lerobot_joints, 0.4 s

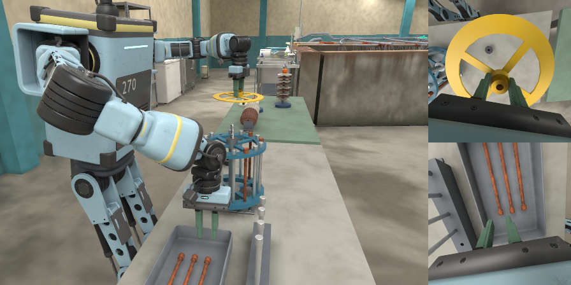R joints 90 53 -116 101 74 -64 -36, 408 -337 100, 1 -11 -99, -100 -1 -1, 25. L joints 94 68 -81 112 91 -96 25, 393 361 325, -1 0 -100, 33 95 0, 37. Torso joints 517. Base. Camera 560 -950 571, -20 92 -34, 98 20 -1
{"right_j1.pos": 90.4, "right_j2.pos": 53.4, "right_j3.pos": -116.4, "right_j4.pos": 101.2, "right_j5.pos": 73.5, "right_j6.pos": -64.2, "right_j7.pos": -36.2, "right_grip.pos": 23, "left_j1.pos": 93.9, "left_j2.pos": 68.4, "left_j3.pos": -81.0, "left_j4.pos": 112.4, "left_j5.pos": 91.2, "left_j6.pos": -96.3, "left_j7.pos": 25.0, "left_grip.pos": 33, "t1.pos": 516.6, "forward.pos": 0.0, "left.pos": 0.0, "turn_left.pos": 0.0}

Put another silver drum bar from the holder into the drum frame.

{"right_j1.pos": 100.2, "right_j2.pos": 57.3, "right_j3.pos": -111.7, "right_j4.pos": 104.3, "right_j5.pos": 84.9, "right_j6.pos": -72.9, "right_j7.pos": -42.9, "right_grip.pos": 27, "left_j1.pos": 93.7, "left_j2.pos": 68.2, "left_j3.pos": -81.2, "left_j4.pos": 112.1, "left_j5.pos": 91.2, "left_j6.pos": -96.3, "left_j7.pos": 24.9, "left_grip.pos": 25, "t1.pos": 517.9, "forward.pos": 0.0, "left.pos": -0.1, "turn_left.pos": 0.0}
